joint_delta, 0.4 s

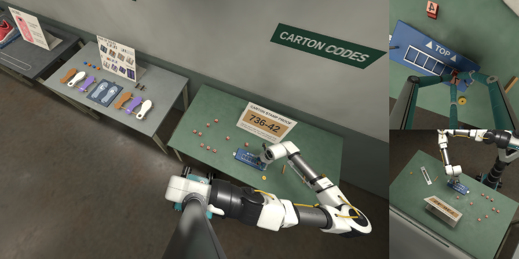R joints 34 88 -57 119 -109 75 -44, 317 -412 63, -2 -11 -99, -21 -97 11, 15, tips 0 -11 197, 14 6 199, -14 6 199. Torso joints 421. Base. Camera 37 2 1121, 37 10 -92, 24 -97 -1

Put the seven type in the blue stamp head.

R496493497497488498505485t500504499i486496495m514497495 B500500500
